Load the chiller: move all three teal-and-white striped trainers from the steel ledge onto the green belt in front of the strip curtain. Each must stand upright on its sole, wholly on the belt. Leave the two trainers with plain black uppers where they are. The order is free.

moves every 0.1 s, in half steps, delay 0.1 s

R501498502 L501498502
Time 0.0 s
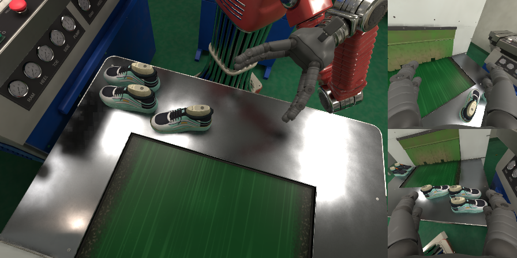C567 R461608417495549413402517515126t518426647i518574647m482574647r482426647e447639521 L538587312425534443436487576126t518574647i518426647m482426647r482574647e622638343

L499504503501502497500t500496500i500504500m500504500r500496500
L495514507503506496500t500493500i500508500m500508500r500492500
L491528513504512494500t500490500i500510500m500510500r500490500
L486542521503518489500t500490500i500510500m500510500r500490500
L479554524503522485500t500491500i500510500m500510500r500490500
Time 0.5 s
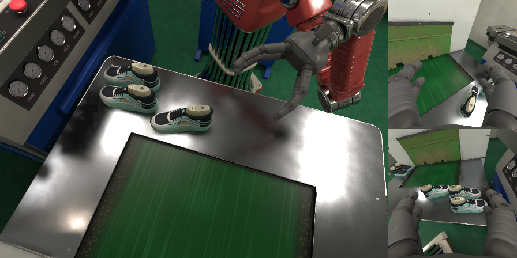C567 R461608417495549413402517515126t518426647i518574647m482574647r482426647e447639521 L537592314423538449441488579114t518565647i518435647m482435647r482565647e622640344

L474566529506528481500t500493500i500511500m500511500r500489500
L473572532505530479500t500495500i500511500m500511500r500489500
R502496499 L473572532505530479500t500495500i500504500m500504500r500496500
L473572532503530480500t500494500i500504500m500504500r500496500
L473572532501530479500t500499500i500501500m500501500r500499500
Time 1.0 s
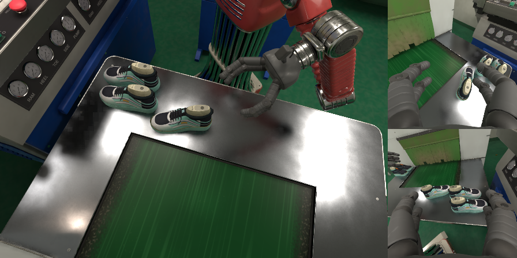C567 R461608417495549413402517515126t518426647i518574647m482574647r482426647e447639521 L529611322421554471461493592090t518554647i518448647m482448647r482552647e624645348

L473572532501528479500t500494500i500517499m500517499r500483499
L472572532501528479500t500501500i500501500m500501500r500499500
L472572532499528480500t500498500i500499500m500499500r500501500
L473574534497528481500t500499500
L475568531497522486500
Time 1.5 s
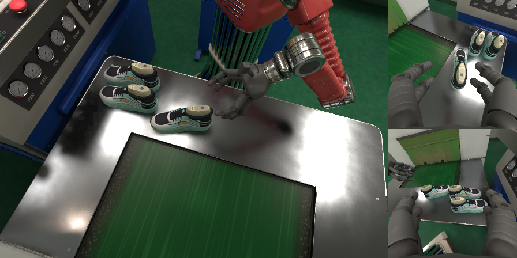C567 R461608417495549413402517515126t518426647i518574647m482574647r482426647e447639521 L522632331428568491486498599082t518551647i518453647m482453647r482547647e626645349

L478560527497514490500
L482548523
L489530517
L494516510500500500500
hold
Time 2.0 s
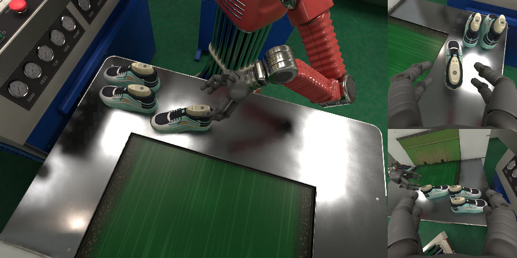C567 R461608417495549413402517515126t518426647i518574647m482574647r482426647e447639521 L517646337432573496495500600082t518549647i518452647m482452647r482548647e626646350

L501498502
hold
hold
hold
hold
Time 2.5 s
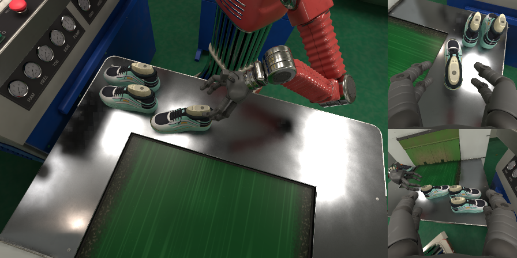C567 R461608417495549413402517515126t518426647i518574647m482574647r482426647e447639521 L517646338432573496495500600082t518549647i518452647m482452647r482548647e626646351

L502496499
hold
hold
Lt500499500
L495508503t500495500i500503500m500503500r500497500
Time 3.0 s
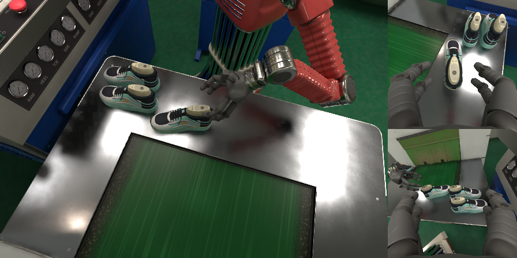C567 R461608417495549413402517515126t518426647i518574647m482574647r482426647e447639521 L517646338432573496495500600082t518549647i518452647m482452647r482548647e626646351

L487522502500498500500t500494500i500505500m500505500r500495500
L479540502t500496500
L471554501500496500500t500498500
L470560502i500505500m500505500r500495500
L468560503t500489499i500519498m500519498r500481498
